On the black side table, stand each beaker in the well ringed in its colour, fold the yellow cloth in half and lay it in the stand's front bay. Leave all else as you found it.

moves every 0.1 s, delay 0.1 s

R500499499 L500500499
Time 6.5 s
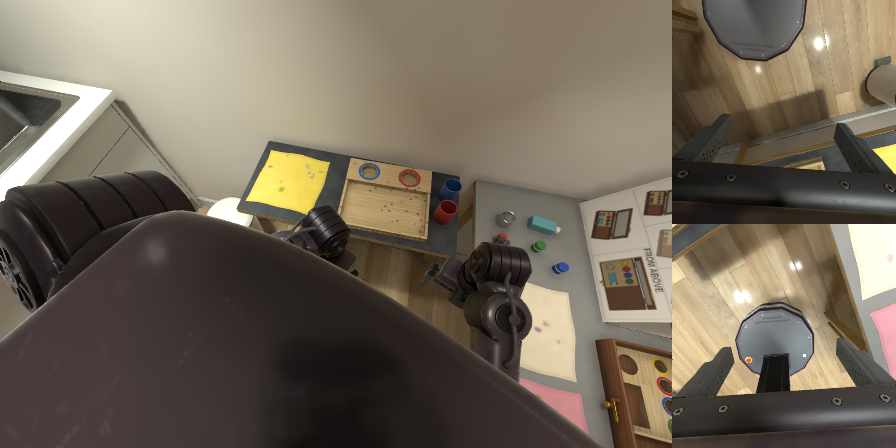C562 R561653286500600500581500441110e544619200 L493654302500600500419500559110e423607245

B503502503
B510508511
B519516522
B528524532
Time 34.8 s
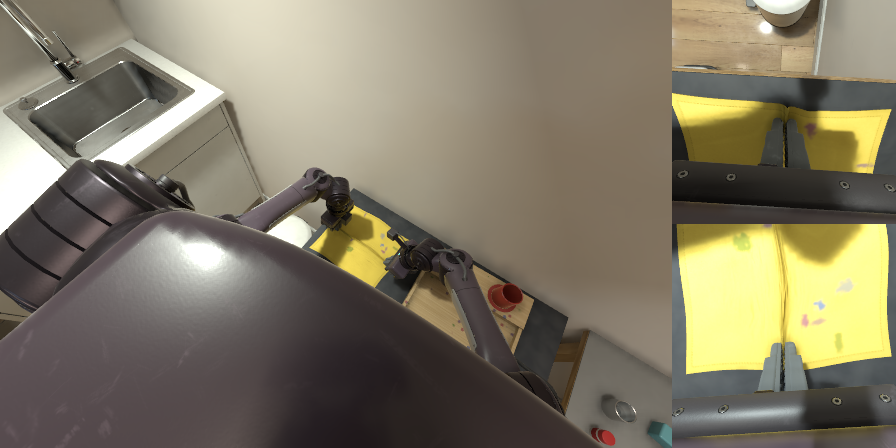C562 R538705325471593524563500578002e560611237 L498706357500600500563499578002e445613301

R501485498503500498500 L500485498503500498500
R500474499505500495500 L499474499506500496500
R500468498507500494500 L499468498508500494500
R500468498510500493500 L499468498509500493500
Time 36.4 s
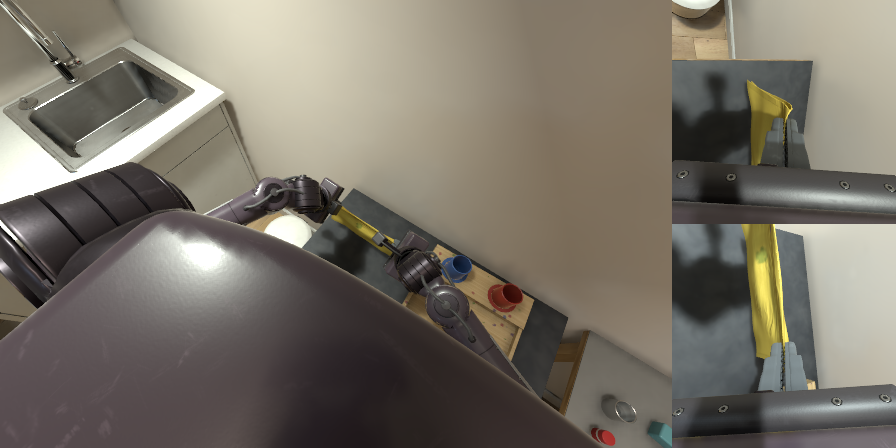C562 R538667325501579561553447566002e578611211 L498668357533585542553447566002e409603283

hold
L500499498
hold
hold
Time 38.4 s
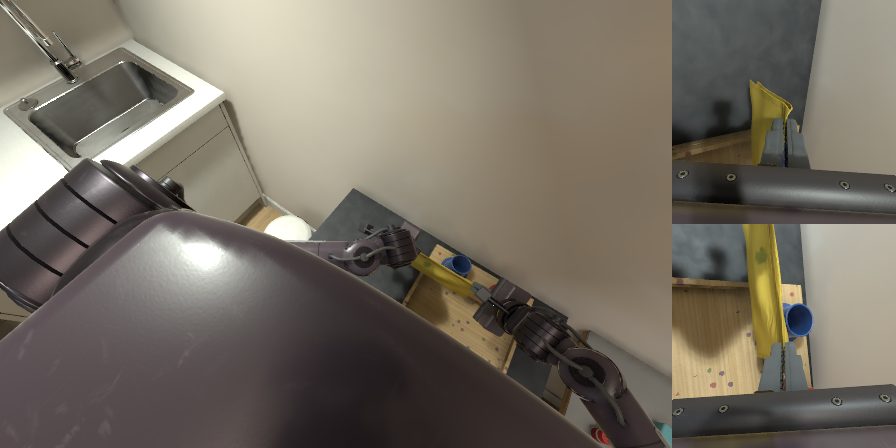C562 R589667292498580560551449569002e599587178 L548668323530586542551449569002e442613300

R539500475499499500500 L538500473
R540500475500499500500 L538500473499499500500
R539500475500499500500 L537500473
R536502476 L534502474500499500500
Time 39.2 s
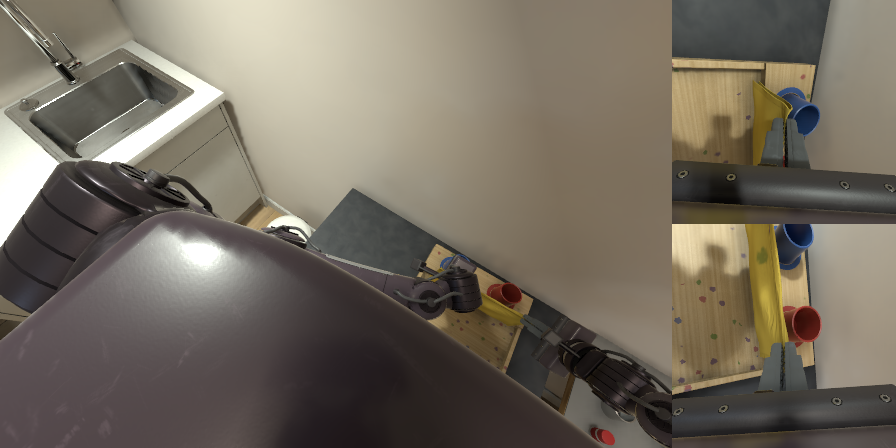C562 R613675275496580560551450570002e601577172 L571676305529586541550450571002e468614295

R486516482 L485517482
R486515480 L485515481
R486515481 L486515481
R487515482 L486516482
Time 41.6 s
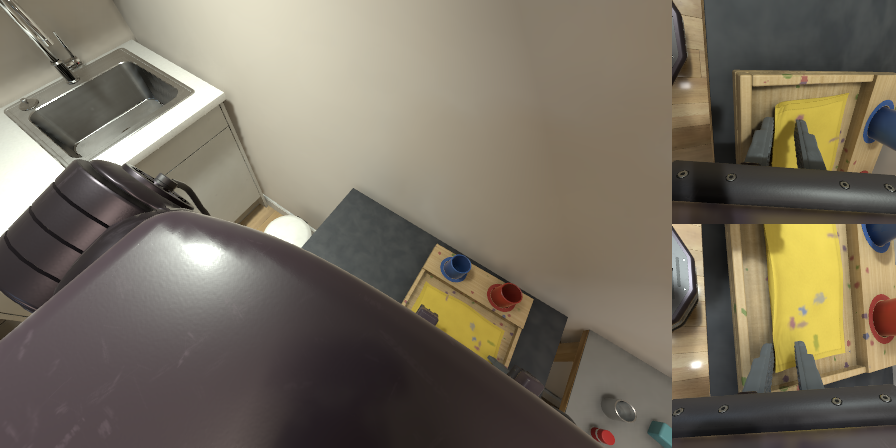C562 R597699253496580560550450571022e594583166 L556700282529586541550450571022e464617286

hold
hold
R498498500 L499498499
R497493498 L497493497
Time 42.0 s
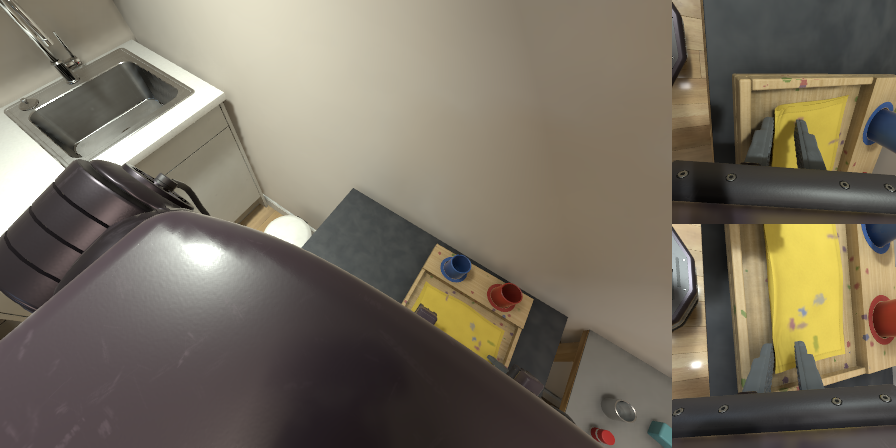C562 R597699253496580560550450571022e594583166 L555700283529586541550450571022e464617286

R496486496499500500523 L496486496500500500523
R496478496498500500500 L497478497499500501500
R498471498498500501540 L498471499497500502540
R500465501496500503540 L499465502496500503540
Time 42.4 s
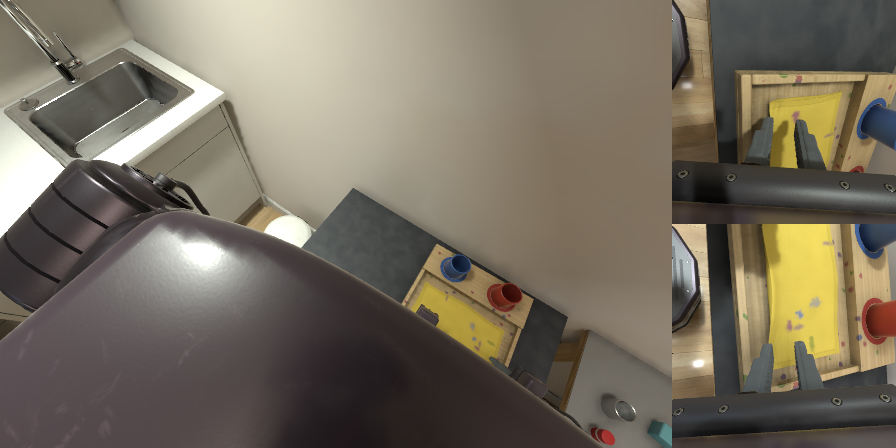C562 R596692252496581558550451572023e598574164 L554693281528587540550451571026e462617290

R501460504495500504540 L501461504495500503540
R502462505495500504540 L503463504495500503540
R502468505496500503540 L503468505496500503540
R502476503497500502540 L501476504497500503534
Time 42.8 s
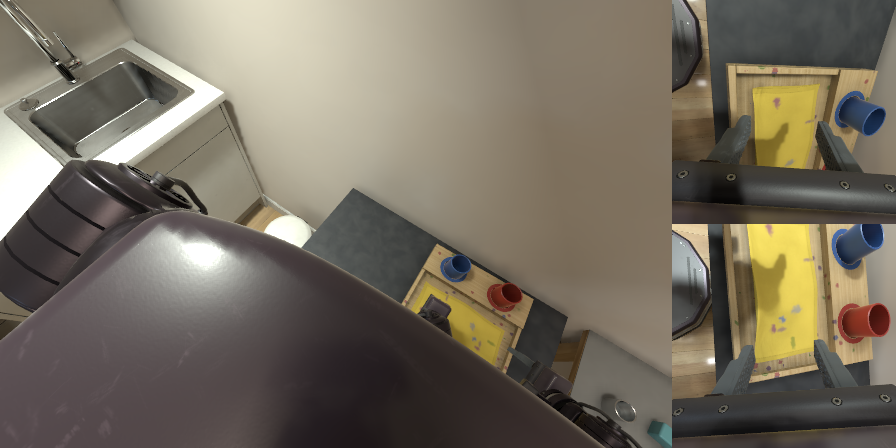C562 R597676253491585552553459575076e604561164 L555677283524591533553459574083e461616294

R501483502498500501527 L500483502498500502500
R499491501499500501500 L500491500
hold
hold
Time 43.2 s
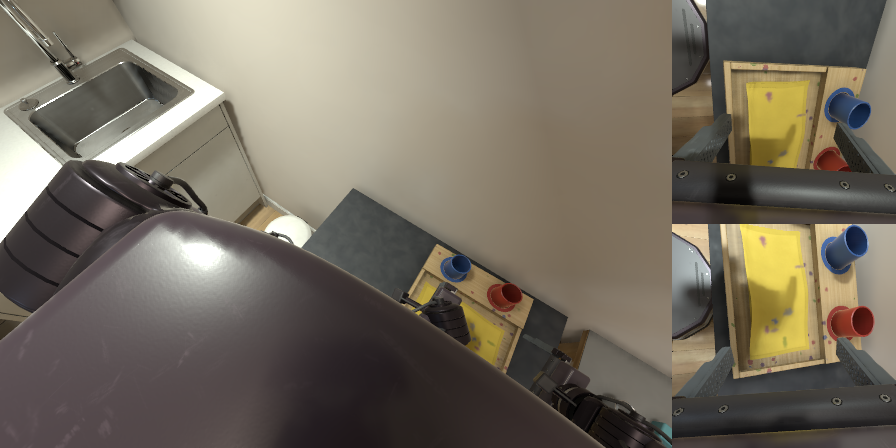C562 R598670254490586550554463575110e605558164 L556671284521593531554462575110e462615295

hold
hold
hold
hold
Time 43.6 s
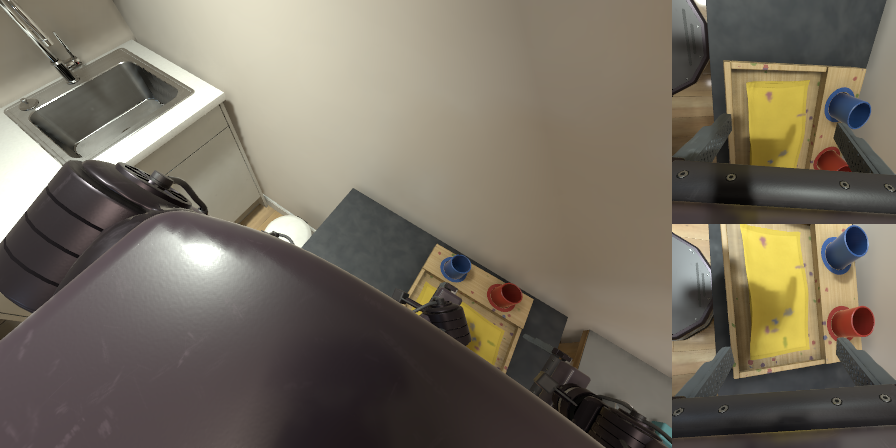C562 R598670254489586550554463575110e605558164 L556671284522593531554462575110e462615295

hold
hold
hold
hold
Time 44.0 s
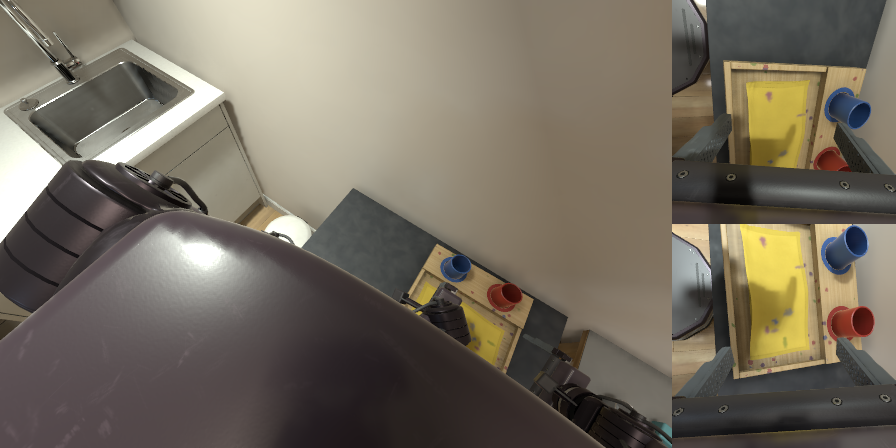C562 R598670254489586550554462575110e605558164 L556671284522593531554462575110e462615295

done
